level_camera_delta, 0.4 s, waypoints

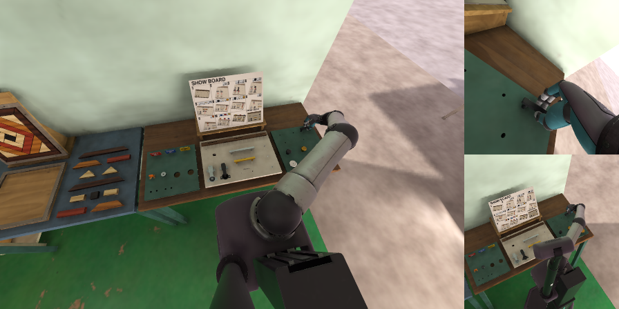R 501 837 687, 0 100 0, -20 0 98, 8, tips 15 37 124, 23 59 125, 6 59 125, -10 40 62, -21 40 56. Base. Head -12 60. Camera 1751, 0 87 50, 100 0 0

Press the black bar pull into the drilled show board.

R489445491500500500492t502516494i498490496m500490496r500500496l500500497
